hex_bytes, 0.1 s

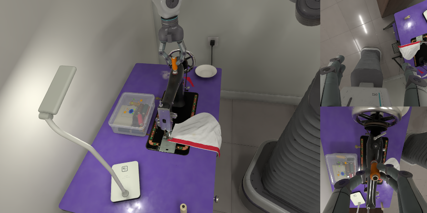R 8 465 694, 3 100 -2, 99 -3 -13, 14, tips 0 -15 146, 12 15 146, -12 17 146. L 388 235 217, 0 100 0, -79 0 61, 126, tips 0 75 145, 12 -74 147, -12 -74 147. Camera 727, -7 72 69, 100 10 0

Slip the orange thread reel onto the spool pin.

7FE8047C9800800800DC88007F1801800817801800817801800800800800800800000800800800800800800800800800
